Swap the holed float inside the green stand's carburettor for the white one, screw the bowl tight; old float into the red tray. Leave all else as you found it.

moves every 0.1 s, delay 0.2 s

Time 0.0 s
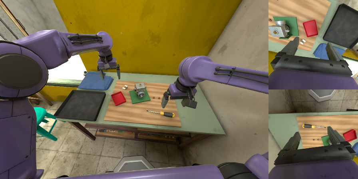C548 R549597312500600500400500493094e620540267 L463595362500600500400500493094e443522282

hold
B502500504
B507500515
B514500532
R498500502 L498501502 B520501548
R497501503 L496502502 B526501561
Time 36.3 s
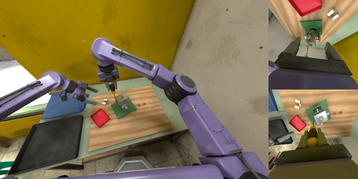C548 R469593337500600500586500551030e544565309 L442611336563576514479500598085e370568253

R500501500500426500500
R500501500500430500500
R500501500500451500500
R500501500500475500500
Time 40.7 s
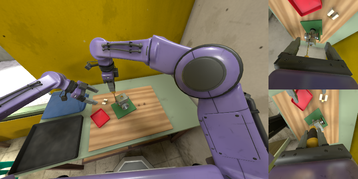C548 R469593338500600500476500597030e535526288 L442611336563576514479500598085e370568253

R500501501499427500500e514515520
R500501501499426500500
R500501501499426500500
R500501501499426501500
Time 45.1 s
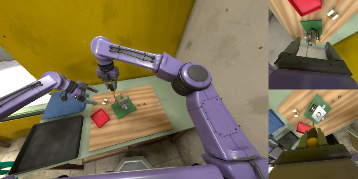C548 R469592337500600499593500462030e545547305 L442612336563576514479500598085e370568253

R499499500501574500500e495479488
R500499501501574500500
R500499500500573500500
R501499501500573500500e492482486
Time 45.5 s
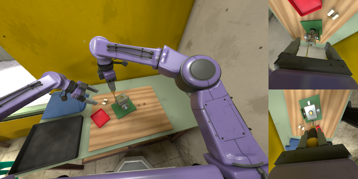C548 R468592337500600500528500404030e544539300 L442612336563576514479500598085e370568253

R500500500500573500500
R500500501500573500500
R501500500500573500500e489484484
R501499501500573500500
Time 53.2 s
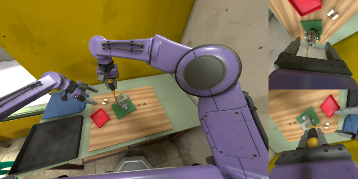C548 R469592338500600500400500505030e535526287 L442612336563576514479500598085e370568253

R501500499500573500500e500498499
R501500499500573500500e500499500
R500501499500570500500e499499499
R500502500500549500500
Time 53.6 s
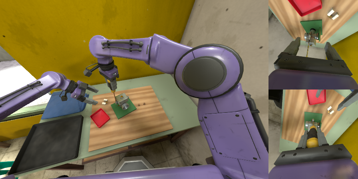C548 R469592338500600499441500581030e535526287 L442611336563576514479500598085e370568253

R500504499
R501504500500501500500
R500502500500487500500
R500501500500466500500e509507513
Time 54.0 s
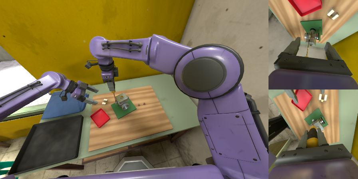C548 R469593338500600500491500600030e534525286 L442611336563576514479500598085e370568253

R500501500500446500500
R500501500500432500500e517515522
R500501501499427500500
R500501501499426500500
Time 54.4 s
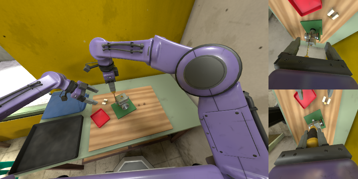C548 R469593338500600500449500586030e538528291 L442612336563576514479500598085e370568253

R500501501499426500500
R500501500499426500500
R500501500500426500500e509518516
R500501500499426500500
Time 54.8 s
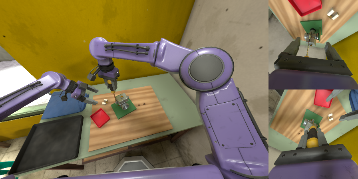C548 R469593338500600500401500514030e541533296 L442611336563576514479500598085e370568253

R500501500499426500500e508523516
R500501500499426501500
R500501499499426501500e506523513
R500501499500426501500
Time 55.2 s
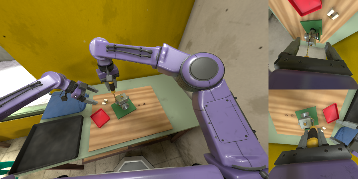C548 R468593338500600500427500432030e544541302 L442612336563576514479500598085e370568253

R500501499500426500500e503525512
R500501499500426500500
R500501499499426500500e501527510
R501501499499426500500
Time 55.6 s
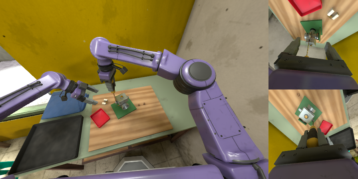C548 R468593338500600500508500400030e545548305 L442611336563576514479500598085e370568253

R501501499499426500500e499526507
R501501499500426500500
R501501499500427500500e495527506
R501501500500427500500
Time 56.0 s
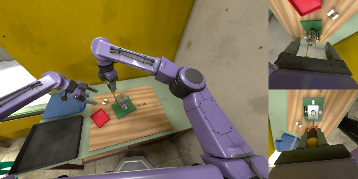C548 R469593337500600500583500445030e545557308 L442611336563576514479500598085e370568253

R501501500499427500500
R501501500499426500500e497512501
R500501500500426500500e499505500
R500501500500426500500e500501500
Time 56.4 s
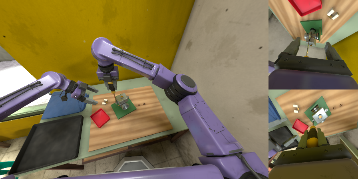C548 R469593337500600500595500530030e544564309 L442612336563576514479500598085e370568253

R500501501500426500500e499500500
R500500501500426500500
R500500501500431500500
R500500500500452500500
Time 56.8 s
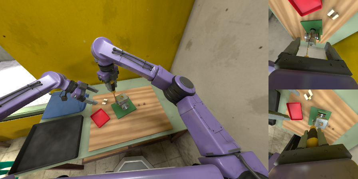C548 R469593338500600500535500594030e543565309 L442611336563576514479500598085e370568253

R500500500500475500500
hold
hold
hold
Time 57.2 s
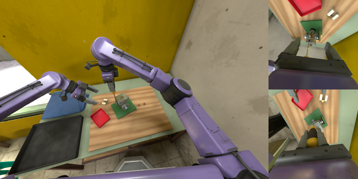C548 R469593338500600500482500598030e542568309 L442611336563576514479500598085e370568253

R500498500
R500495500500502500500
R500493500500511500500
R500492500500524500500
R501491500500541500500e504482498
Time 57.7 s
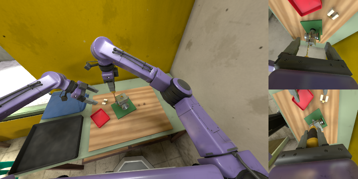C548 R469592338500600500483500598030e542566309 L442612336563576514479500598085e370568253

R501489499500553500500e505477497
R501488499500561500500e504474496
R500488499500563500500e503471494
R500488500500564500500e502471493
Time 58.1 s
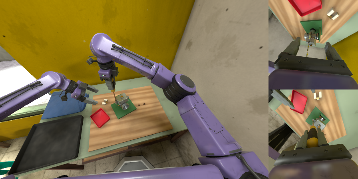C548 R469589338500600500532500595030e543558308 L442611336563576514479500598085e370568253

R500488500500564500500e501471491
R501489501500564500500e501473491
R503490501500564500500e501475491
R504492502500564500500e502477491
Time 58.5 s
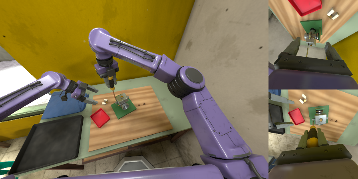C548 R469585338500600500590500545030e544549305 L442612336563576514479500598085e370568253

R506494503500564500500e503478490
R507497504500564500500e503480491
R508498505500564500500e503481491
R509499505500564499500e503481490
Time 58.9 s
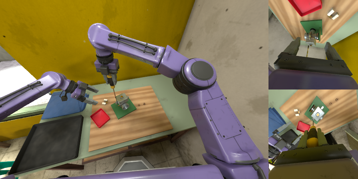C548 R470582338500600500595500468030e545541302 L442611336563576514479500598085e370568253

R510499506500564500500e502482490
R510499506500564500500e501483490
R510499506500564500500e500484489
R510499506500564500500e499484489
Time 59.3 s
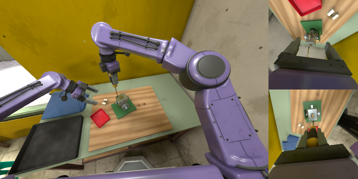C548 R473582340500600500545500411030e546534298 L442612336563576514479500598085e370568253

R510500506500564500500e498484488
R510500506500564500500e497485488
R510500506500563500500e496487488
R511499506500563500500e496487488
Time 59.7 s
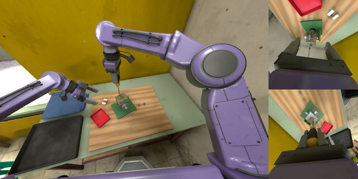C548 R477582343500600500469500405030e546529294 L442611336563576514479500598085e370568253

R511499507500564500500e494489488
R511499507500564500500e493489488
R510499506500564499500e492491488
R510499506500564500500
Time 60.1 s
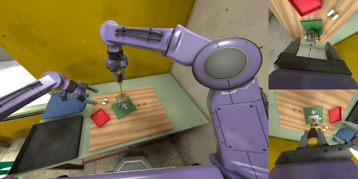C548 R480582345500600500411500455030e544525290 L442611336563576514479500598085e370568253

R510499506500564500500
R511500506500564500500
R511500506500564500500
R511499506500564500500
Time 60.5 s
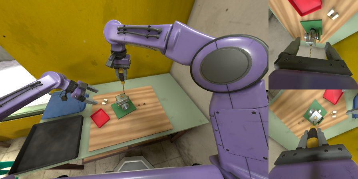C548 R484582347500600500405500531030e541522286 L442611336563576514479500598085e370568253

R510499505500564500500e491496491
R509499504500564499500e492498493
R507500503500560499500e497499497
R504500502500542500500
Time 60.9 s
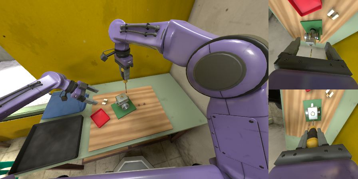C548 R488582349500600500454500589030e538520282 L442611336563576514479500598085e370568253

R502500501500521500500
hold
hold
hold
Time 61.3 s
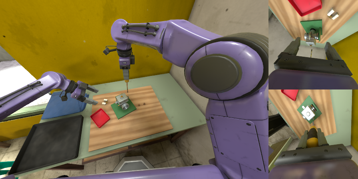C548 R489582350500600499500501600030e537520282 L442612336563576514479500598085e370568253

R500506500500500500500
R500514500
R500521500500501500500
R500523500
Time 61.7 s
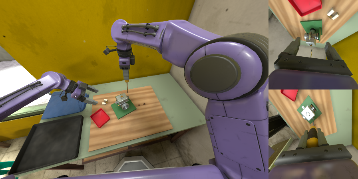C548 R489584350500600499500501600030e537520282 L442612336563576514479500598085e370568253

R500521500
R500517500
R501512500
R501508500
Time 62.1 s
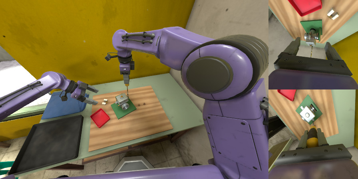C548 R489592350500600499500501600030e536521283 L442612336563576514479500598085e370568253

R500505500
R500503499
hold
hold
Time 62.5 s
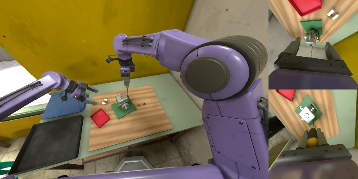C548 R489594350500600500500500600030e536522283 L442611336563576514479500598085e370568253

hold
R500502500500487499500
R500502500500475499500
R500502501500465500500
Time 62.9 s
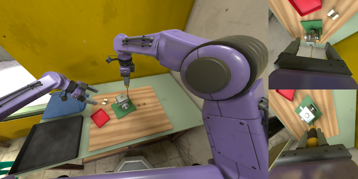C548 R489594350500600500498500600030e536521283 L442612336563576514479500598085e370568253

R501502501499461500500e513504511
R500502501499450500500
R500501501499439500500
R500501501500430500500
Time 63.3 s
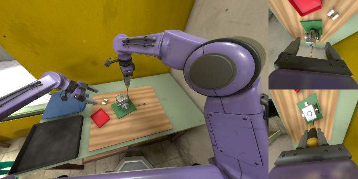C548 R489594350500600500453500588030e540522286 L442611336563576514479500598085e370568253

R500501500500427500500e521510518
R500501500500426500500
R499501500499426500500
R499501501499426500500
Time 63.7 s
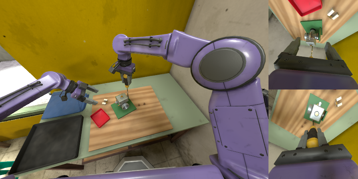C548 R488594350501600501402500521030e547525291 L442611336563576514479500598085e370568253

R499501500499426500500e517517517
R500501499499426500500
R500501499499426501500
R500501499499426501500e515519516
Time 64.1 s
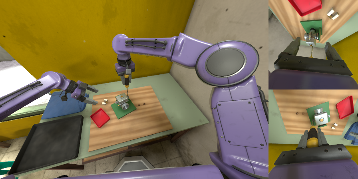C548 R488594350501600500422501437030e552530297 L442611336563576514479500598085e370568253

R500501499499426500500
R500501499499426500500
R500501499499426500500e511523513
R501501499499426500500
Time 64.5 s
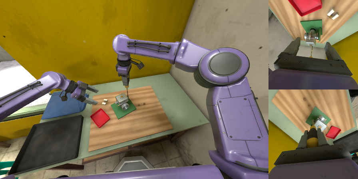C548 R488594350501600500501500400030e556537302 L442612336563576514479500598085e370568253

R501501499499427501500
R502501499499427501500e508525512
R501501499499427500500
R501501499499426500500
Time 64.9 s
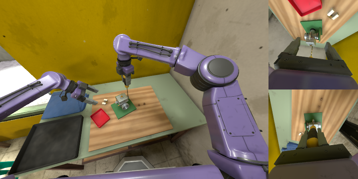C548 R488594350500600500572500430030e559542305 L442611336563576514479500598085e370568253

R501501500499426500500e503526509
R502501500499426500500
R502501500499426500500e500528508
R502501500499427500500
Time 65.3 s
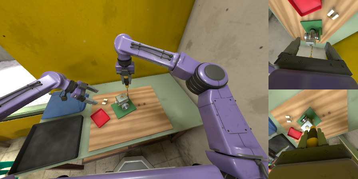C548 R489594350500600500597500524030e561553309 L442611336563576514479500598085e370568253

R501501500499427500500
R501501500500426500500e495526505
R501501500500430500500
R501501500500451500500
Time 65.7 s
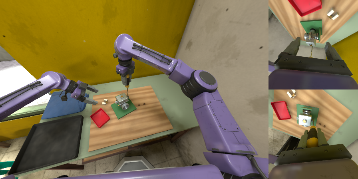C548 R489593350500600500542500591030e560561311 L442611336563576514479500598085e370568253

hold
R500501500500493500500
hold
hold
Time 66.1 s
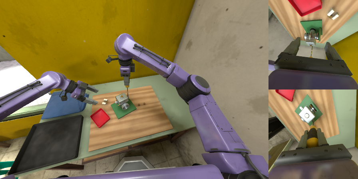C548 R489593350499600500500500600030e559565312 L442611336563576514479500598085e370568253

R500499500499506499500
R500497500499515499500
R500496499500535500500e501487499
R500495498500554500500e504481497
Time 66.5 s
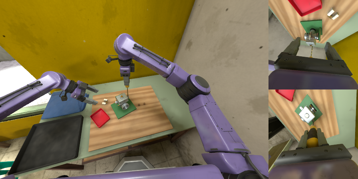C548 R489593350500600500506500600030e559564311 L442611336563576514479500598085e370568253

R500497498501568500500e505477496
R500498499500573500500
R500499500500574500500e503475494
R499499500500574500500
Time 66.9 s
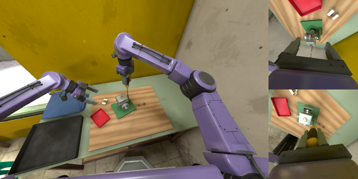C548 R489592350500600500571500570030e560557310 L442611336563576514479500598085e370568253

R499500499500573500500
R499499499500573500500e498476492
R499499499500573500500
R499499500500573500500e495479491
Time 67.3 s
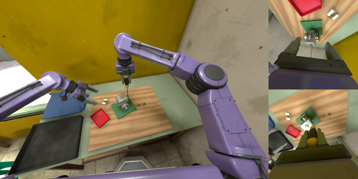C548 R488593350500600500599500488030e560548307 L442612336563576514479500598085e370568253

R500499501500574499500
R500499501500574499500e493480489
R500499500500574500500
R500500500501573500500
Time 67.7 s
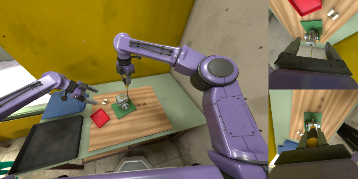C548 R488592350500600500552499415030e558540304 L442611336563576514479500598085e370568253

R500499501500573500500e490480487
R500499501500573500500
R500499501500574500500
R500500501500573500500e486484486
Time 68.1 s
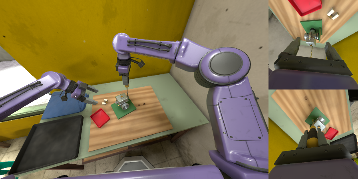C548 R488593350500600500477500403030e556535300 L442612336563576514479500598085e370568253

R501499500500573500500
R501499501500573500500
R501499500500574500500e484487485
R501500500500574500500
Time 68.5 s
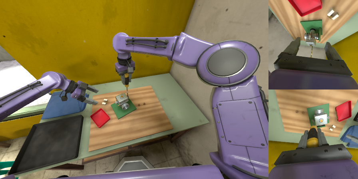C548 R488592350500600500405500467030e549527294 L442611336563576514479500598085e370568253

R501500500500573499500
R502499500500573500500
R501499500501573500500e482492485
R501499499501573500500
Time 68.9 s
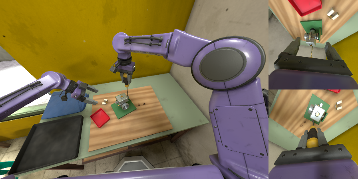C548 R488592350500600499416500554030e543523288 L442611336563576514479500598085e370568253

R501500498500573499500
R501501499500569500500e488497491
R500502499500549500500
R500504500
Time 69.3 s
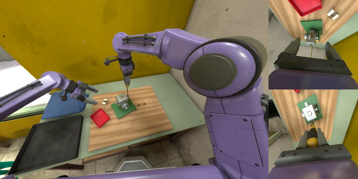C548 R489592350500600500488500599030e537521283 L442611336563576514479500598085e370568253

R501504500500501500500
R501503500500487500500
R500501500500466500500
R500501500500446500500e516504513
